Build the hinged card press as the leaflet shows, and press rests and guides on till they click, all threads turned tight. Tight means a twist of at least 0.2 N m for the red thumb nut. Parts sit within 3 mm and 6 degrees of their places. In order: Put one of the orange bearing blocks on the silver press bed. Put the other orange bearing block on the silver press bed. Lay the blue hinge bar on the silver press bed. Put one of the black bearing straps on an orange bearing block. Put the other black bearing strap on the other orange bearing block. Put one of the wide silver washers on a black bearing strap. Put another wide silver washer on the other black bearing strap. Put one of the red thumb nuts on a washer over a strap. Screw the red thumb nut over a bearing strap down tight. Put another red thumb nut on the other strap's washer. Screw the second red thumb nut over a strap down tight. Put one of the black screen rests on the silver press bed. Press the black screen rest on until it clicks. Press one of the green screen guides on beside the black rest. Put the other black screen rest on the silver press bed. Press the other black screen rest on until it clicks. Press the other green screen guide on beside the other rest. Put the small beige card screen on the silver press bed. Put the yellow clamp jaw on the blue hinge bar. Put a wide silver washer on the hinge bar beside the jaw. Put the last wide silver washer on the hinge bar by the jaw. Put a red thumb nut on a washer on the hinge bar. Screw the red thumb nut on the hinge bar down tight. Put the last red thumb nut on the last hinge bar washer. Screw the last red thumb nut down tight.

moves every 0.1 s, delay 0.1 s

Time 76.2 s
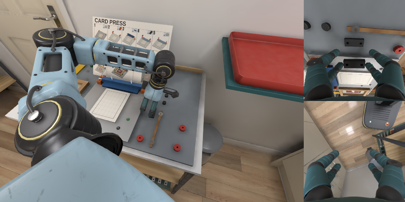C550 R608594221500600500423500564070t519457631i519543631m481543631r481457631e595551146 L497616342476597506477500403066t519542631i519459631m481464631r481536631e434550340 E547550

L500510499r500505500
L500506499
L499504499m500498500
hold
hold
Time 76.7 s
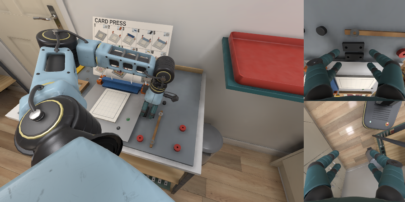C550 R608594221500600500423500564070t519457631i519543631m481543631r481457631e596551146 L497620342476597506475500403066t519542631i519459631m481459631r481541631e435551340 E547550

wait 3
L500500500
L499500500
hold
L499500500
hold
hold
L499507501
L499513501
L499516501
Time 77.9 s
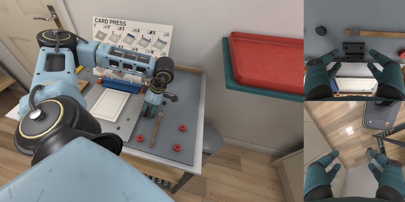C550 R608594221500600500423500564070t519457631i519543631m481543631r481457631e596551146 L497621342477597506475500403066t519542631i519459631m481459631r481541631e435551340 E547550

L500514501
L500509500
hold
hold
hold
